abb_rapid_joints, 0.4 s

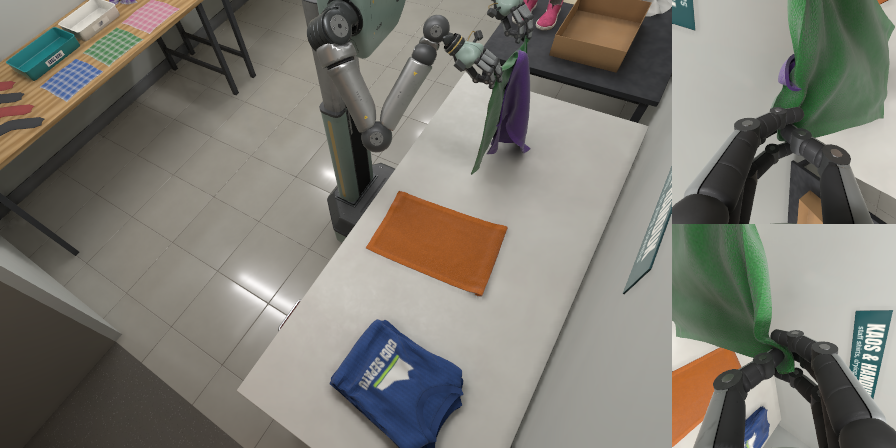R joints 37 22 -46 137 16 -105 36, 550 -67 1316, 82 9 -56, 57 -2 82, 0, tips 0 -9 143, 23 -5 144, 0 9 149, -23 -7 141. L joints 86 60 -69 140 -74 -33 153, 546 167 1309, 75 -25 -61, -62 3 -78, 0, tips 0 5 143, 23 11 141, 0 -12 149, -23 7 141. Torso joints 939. Base. Camera 861 -1149 2266, -40 37 -84, 82 56 -14
T_ROB_R: MoveAbsJ [37.2,21.6,-46.1,136.7,15.5,-105.0,36.4], vmax, fine, tool0;
T_ROB_R: g_MoveTo 0.5;
T_ROB_R: Set_thumb [0.0,-8.8,142.7];
T_ROB_R: Set_index [23.0,-4.9,144.0];
T_ROB_R: Set_middle [0.0,9.4,148.8];
T_ROB_R: Set_ring [-23.0,-7.1,141.2];
T_ROB_L: MoveAbsJ [86.0,59.9,-68.9,139.6,-74.4,-32.9,153.4], vmax, fine, tool0;
T_ROB_L: g_MoveTo 0.0;
T_ROB_L: Set_thumb [0.0,5.2,142.6];
T_ROB_L: Set_index [23.0,11.3,140.6];
T_ROB_L: Set_middle [0.0,-12.4,149.5];
T_ROB_L: Set_ring [-23.0,7.4,141.0];
Set_torso [938.6];
Set_base [0.0,0.0,0.0];

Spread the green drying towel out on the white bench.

T_ROB_R: MoveAbsJ [37.1,21.6,-46.0,136.9,15.5,-105.0,36.2], vmax, fine, tool0;
T_ROB_R: g_MoveTo 0.0;
T_ROB_R: Set_thumb [0.0,8.9,132.2];
T_ROB_R: Set_index [23.0,-12.1,139.9];
T_ROB_R: Set_middle [0.0,-9.4,140.3];
T_ROB_R: Set_ring [-23.0,-7.7,141.0];
T_ROB_L: MoveAbsJ [86.1,59.9,-68.9,139.7,-74.6,-32.9,153.5], vmax, fine, tool0;
T_ROB_L: Set_thumb [0.0,-12.0,132.2];
T_ROB_L: Set_index [23.0,12.3,140.5];
T_ROB_L: Set_middle [0.0,9.4,140.7];
T_ROB_L: Set_ring [-23.0,7.2,141.1];
Set_base [-4.6,-6.3,0.0];
